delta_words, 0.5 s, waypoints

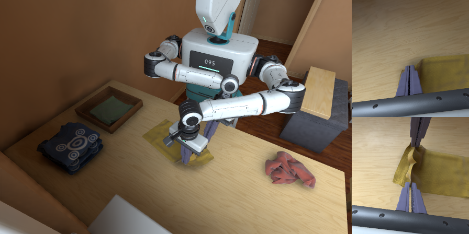R 130 619 479, -25 94 -24, -72 -2 69, 6. L 38 618 379, -1 100 2, -77 -2 64, 2. Base. Camera 690, 0 71 70, 100 0 0

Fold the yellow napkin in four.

R right 6 down 18 near 9 close 1 L right 4 down 21 near 11 tipaway 0 close 1 B500500500
